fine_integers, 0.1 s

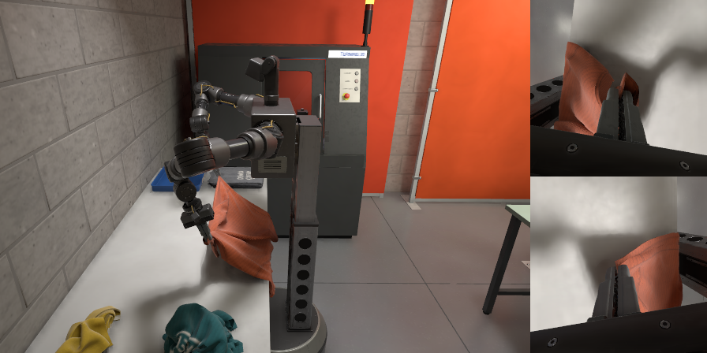R 320 -231 212, -34 -1 -94, -94 -4 34, 2. L 287 389 212, -34 -1 -94, 94 5 -34, 3. Base. Camera 89 1522 934, -1 -92 -39, -100 1 1
31958,-23060,21185,20725,-19867,-3575,188,28657,38937,21153,-19807,-20904,3609,349,0,0,0

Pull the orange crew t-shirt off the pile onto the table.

33894,-23128,20276,20680,-19933,-3572,0,30998,38889,20241,-19951,-20866,3535,18,17,0,3
